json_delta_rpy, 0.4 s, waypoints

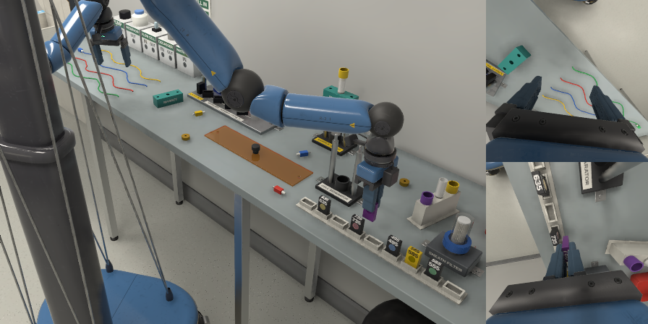R 6 -775 95, 1 -2 -100, 85 -53 2, 11. L 503 117 153, 15 -4 -99, 0 100 -4, 94. Base. Camera -942 -698 824, 80 20 -56, 24 -97 0

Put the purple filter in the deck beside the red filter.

{"right": {"position": {"x": 109.5, "y": 97.8, "z": 16.2}, "rotation": {"roll": -0.6, "pitch": -0.8, "yaw": 0.0}, "grip": 0.00}, "left": {"position": {"x": 0.6, "y": 0.3, "z": -0.4}, "rotation": {"roll": -0.1, "pitch": 0.0, "yaw": 0.0}}}
